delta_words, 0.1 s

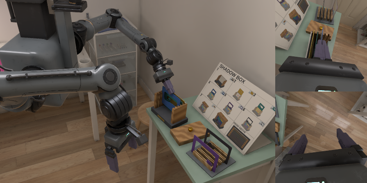R -40 654 557, 7 100 2, -52 5 -85, 94. L 183 825 1136, 43 62 -66, -84 0 -54, 1. Base. Camera 999, 0 59 81, 100 -1 0

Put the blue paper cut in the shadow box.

L down 21 tipaway 0 close 1 B500500500
